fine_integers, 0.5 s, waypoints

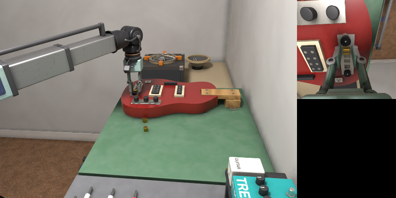R 687 -468 77, 0 0 -100, 0 100 0, 23. Base. Camera -322 -708 526, 88 16 -44, 16 -99 -5
68738,-46820,7664,32,-31402,-33,2331,0,0,0

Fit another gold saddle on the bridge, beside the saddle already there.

65601,-47977,10311,734,-31391,-34,2329,2,2,0
